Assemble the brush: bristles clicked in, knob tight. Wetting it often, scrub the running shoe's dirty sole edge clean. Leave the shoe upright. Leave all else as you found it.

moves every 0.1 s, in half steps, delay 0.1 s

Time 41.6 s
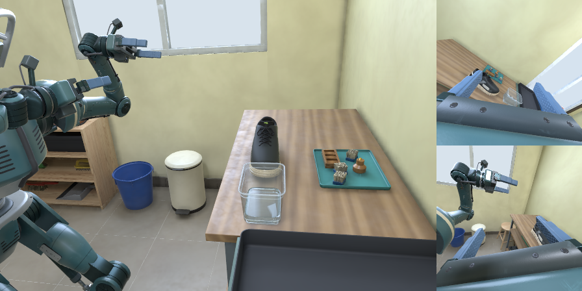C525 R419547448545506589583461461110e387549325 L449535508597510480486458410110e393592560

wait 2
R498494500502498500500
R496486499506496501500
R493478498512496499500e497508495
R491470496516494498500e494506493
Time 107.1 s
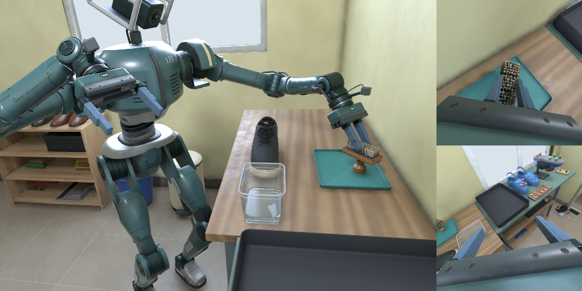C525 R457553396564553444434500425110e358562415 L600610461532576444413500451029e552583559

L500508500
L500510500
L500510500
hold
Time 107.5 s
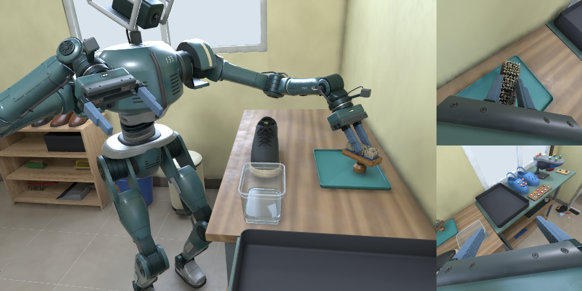C525 R457553396564553444434500425110e359562415 L600611461532576444413500451029e552584559

hold
L500506500
hold
R500500500500500500460
R505504503499496502460 L500508500
R508508506497490505460 L500510500500502502500
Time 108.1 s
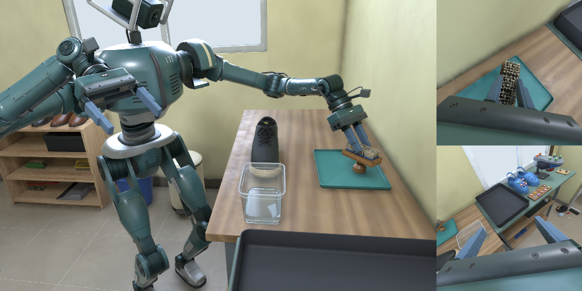C525 R457553396564553445435499424096e359562415 L600611461532576443413500451029e552584560

R513512511496480509466 L500512500500508502500
R518516516493474514500 L500514500500516502500
R523520519491470515500 L500514500502526500500
R524522521491468515500 L500514498502534501500
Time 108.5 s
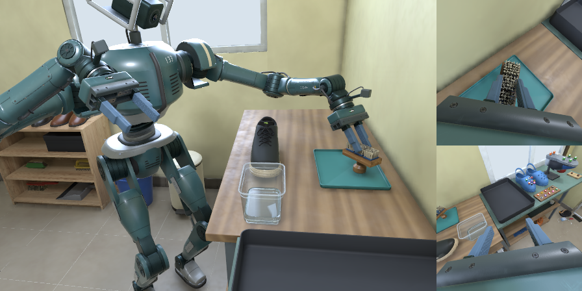C525 R461556400568556454450490414062e359563414 L600611461526576440408500461029e552583560

R524522523493466514500 L500516500502536501500
R524520523491464513500 L500514500502538501500
R522518523490464511500 L500514500502538500500
R522518523490466511500 L500514500502538500500
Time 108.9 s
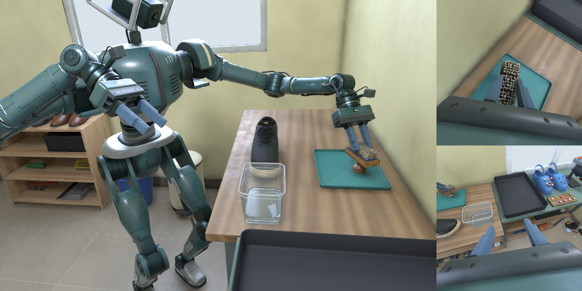C525 R465561405573560468475480405062e361564414 L600612461508576435401500487029e552582557

R522518523490466509500 L500514500502538500500
R520516524491464506500 L500512500504536499500
R520514524491464504500 L500508500504534499500
R521512526488464501500 L500502500502532500500
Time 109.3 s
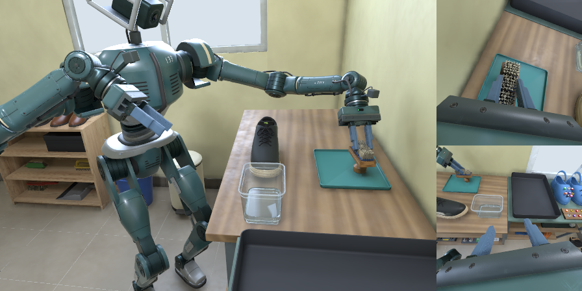C525 R470564410576563483502472404062e363566413 L599612461491576436401500514029e553580550

R519512526488464501500 L498482500500524500500
R516510525489466499500 L496460501500514500500
R517508527489466497500 L493440498500506502500
R517506527488464495500 L487436497499500506500
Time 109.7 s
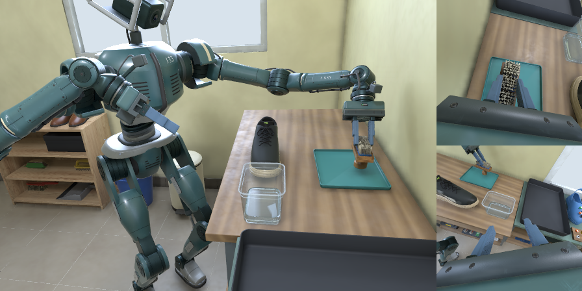C525 R474566415579561498526464410062e364568413 L599604461483576438403499526029e554575546

R516506525488464493500 L469442493497494513500
R514504525488466493500 L452452489497490521500
R515504527487468491500 L437458485495486528500
R514502525487468489500 L430460482494484532500
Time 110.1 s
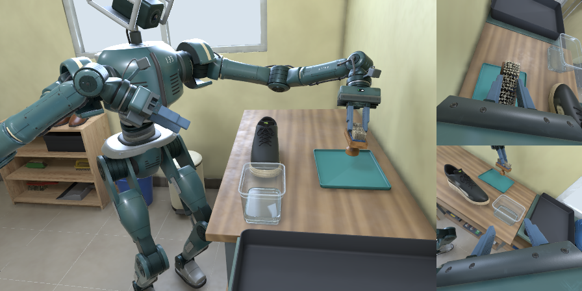C525 R477567421581557513545454423062e367571413 L590593459477572435403486519029e554575549

R514500523488468484500 L425462481494484534500
R514498523488468484500 L425462481494486534500
R514498521487470482500 L427464481494486532500
R514496521487470481500 L427462481494484532500
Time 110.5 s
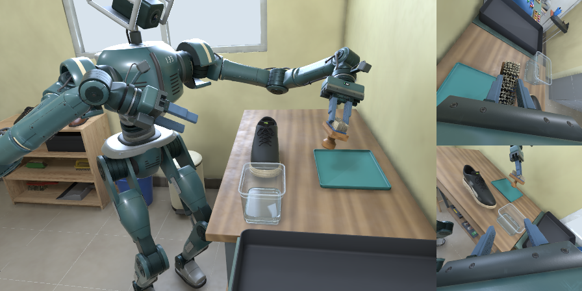C525 R481567426582550527555441441062e369576413 L574585455468563429408463508029e554578553

R511496520486472479500e507516502 L427462481496484534500
R513494518486474477500 L427462481494484534500
R513494518488474476500 L427462481494484534500
R513492518487476474500 L429462480494484534500
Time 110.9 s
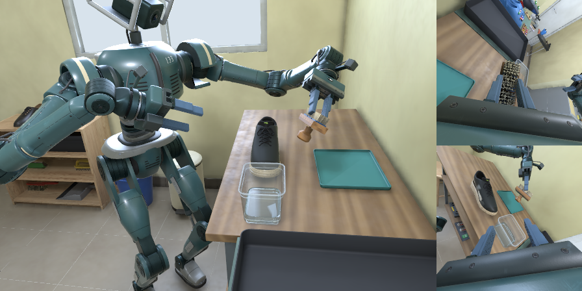C525 R483566430583540539555427459062e372580413 L558577451464551422419441499029e553582557

R512490514487478472500 L429460480494484532500
R511490512487480470500 L430462482496484532500
R511488510487482470500 L430462482496484534500
R510488508487484470500 L430464482494484534500e493516498
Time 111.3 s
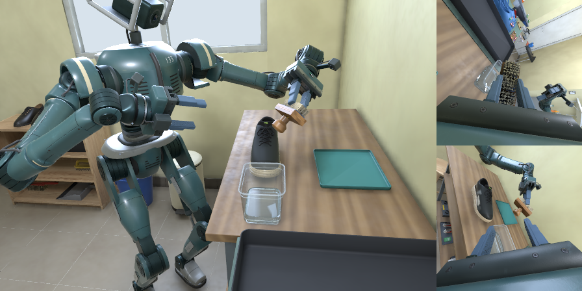C525 R485564432583528548545415472062e375585415 L544569448462541417434426493029e552583558

R512488505488486468500 L429462480494484532500
R511488503488488466500 L431462480494484532500
R511488501488492466500 L431462480494484534500
R510488500488494466500 L432462482496484534500
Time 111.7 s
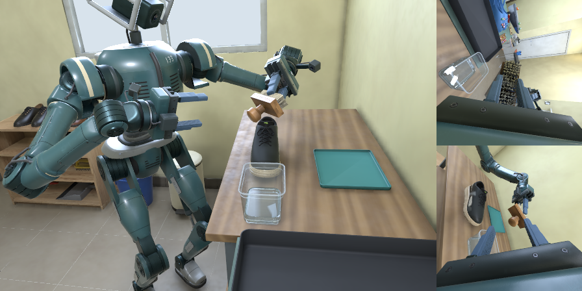C525 R488561433583511554522403486062e380594418 L527560444465527410458410489029e551586556

R509488496487496464500 L434462483496486532500
R509488494487498464500 L438468484495486530500
R510490491488502466500 L454476489495488522500
R510490489488504466500 L469484493498492515500
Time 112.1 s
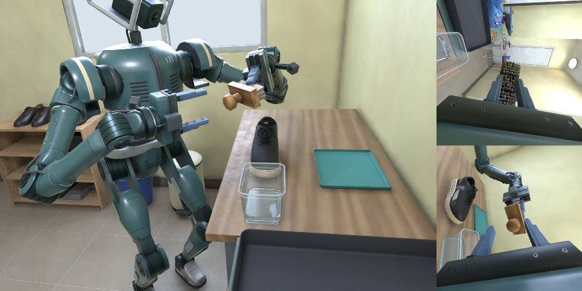C525 R490559432583497555499400495062e383600421 L516554441469518406477403489029e551587552

R509490487488506466500 L487492497
R509492485488506470500
R505494488492506477500 L500500500
R502496493494504485500
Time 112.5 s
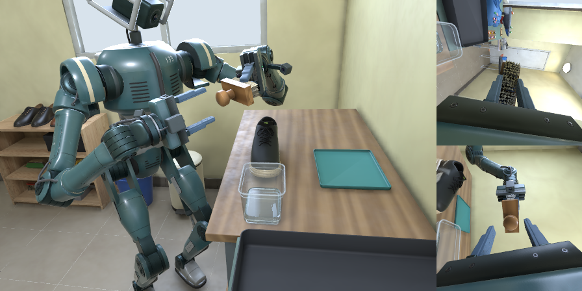C525 R492557429583483553477403505062e388607427 L513552440471516406482402489029e550588549

hold
R501500498500500498500
hold
hold
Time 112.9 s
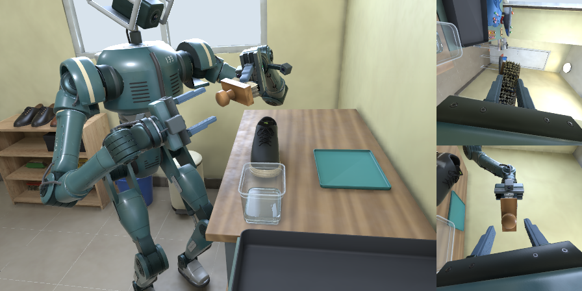C525 R492557428583479552472404507062e390609428 L513552440471516406482402489029e550588549

R500498502 L500498500
R500490502e498490499 L500488500e500492498
R500474500e498472499 L500472500e500476498
R498458500e500460500 L500458500e500460500
R498452500e500456500 L500452500e500454500
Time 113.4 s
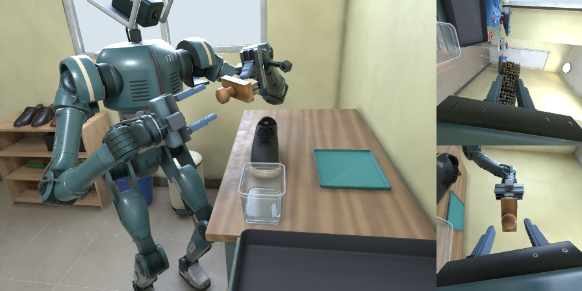C525 R492554428583479552472404507062e390606428 L513549440471516406482402489029e550585549

R500456500e500456500 L500456500e500456500
R500466500e499460502 L500464500e499462502
R500482500e499476502 L500480500e499478504
hold
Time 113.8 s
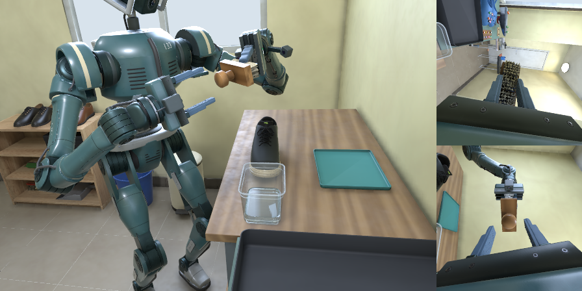C525 R492545428583479552472404507062e390597428 L513540440471516406482402489029e550576549

hold
hold
hold
R500498500
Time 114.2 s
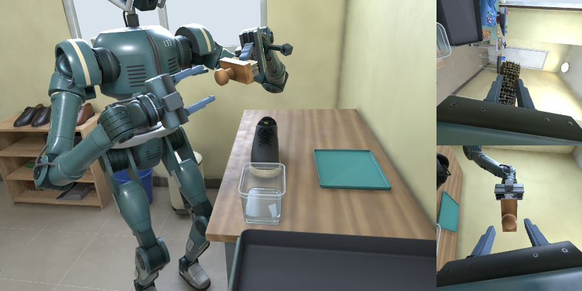C525 R492544428583479552472404507062e390596428 L513539440471516406482402489029e550575549

R500498500500500500490
R504498501497502497500
R509498502493502496500
R518498506490504492500
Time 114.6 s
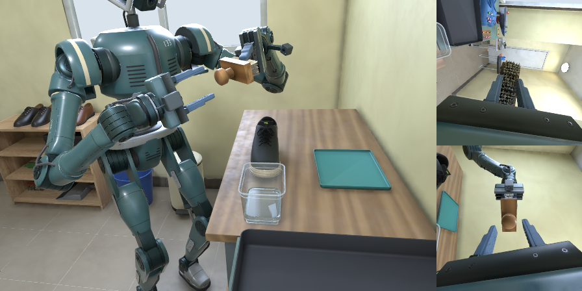C525 R492544429583479552471405509052e391596428 L513539440471516406482402489029e550575549

R527496510485506489500
R537492516487506489500
R543488522490504492500
R541490523
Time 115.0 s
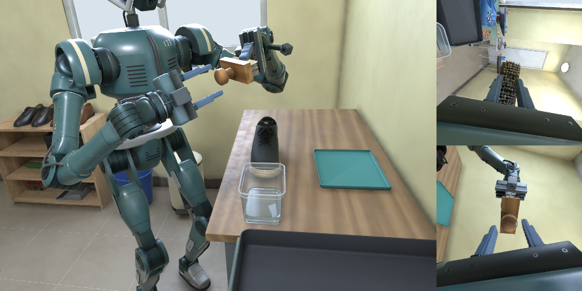C525 R499543431583478551465408518052e397596429 L513539440471516406482402489029e550575549

R534492520
R522494515
R512496507
R505498503
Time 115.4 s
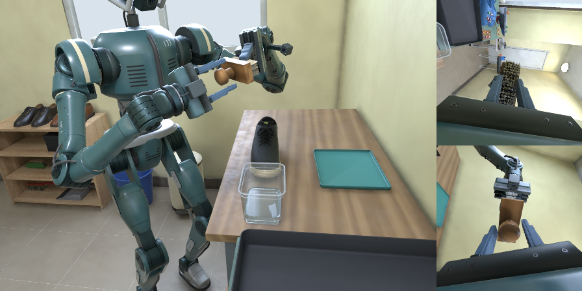C525 R505541435584478551464409520052e402595429 L513539440471516406482402489029e550575549

R502498501
hold
hold
R500500500500500500460
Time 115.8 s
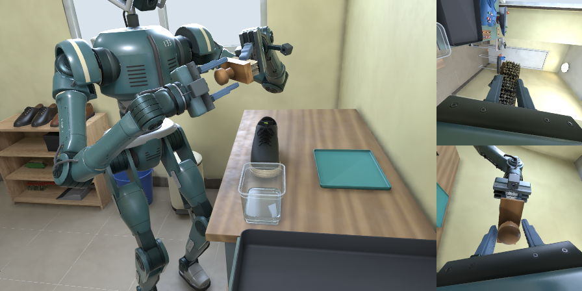C525 R506541435584478551464409520052e402595429 L513539440471516406482402489029e550575549

R500500500500500500460
R500500500500500500460
R500500500500500500461
hold
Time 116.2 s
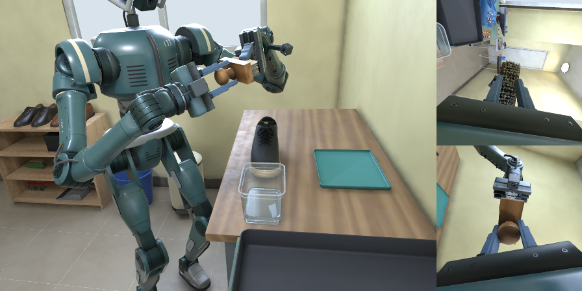C525 R506541435584478551464409520037e402595429 L513539440471516406482402489029e550575549

R500500500512496507500
R500500500530492520500
R500500500554486534500
R498500500573480546500
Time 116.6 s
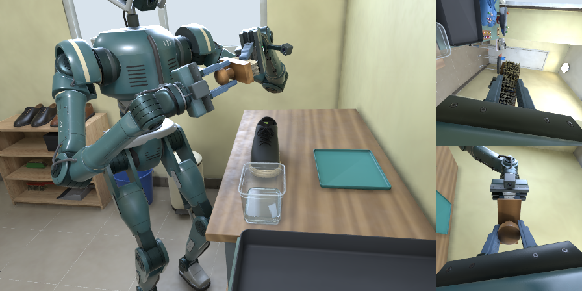C525 R506541435583478551477403497037e401594427 L513539440471516406482402489029e550575549

R498500500583478554500
R498500500586478555500
R500500500588476555500
R500500500588476555500
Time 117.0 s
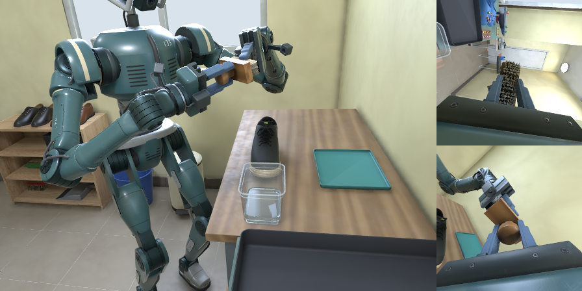C525 R506541435584478550512418444037e398591424 L513539440471516406482402489029e550575549

R498500500586476555500e477466475
R498500500586476557500 L498500500500502500500
R498500500586476557500
R498500500586476555500
